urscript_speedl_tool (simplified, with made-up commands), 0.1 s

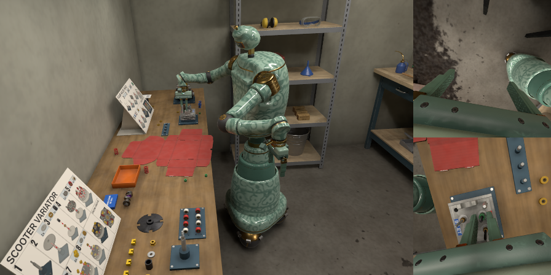R -185 739 1881, 0 97 -26, -100 -1 -4, 19. L 292 749 1130, 0 100 0, -24 0 97, 110. Base. Camera 832, -2 46 89, 100 4 0

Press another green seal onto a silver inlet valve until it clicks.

right: speedl(in_tool([0.027, -0.008, -0.116, 0.00, 0.00, 0.00]), a=5)
right: rq_move(211)
left: speedl(in_tool([0.000, 0.000, 0.000, 0.00, 0.00, 0.00]), a=5)
left: rq_move(0)
set_base([0.000, 0.000, 0.00])
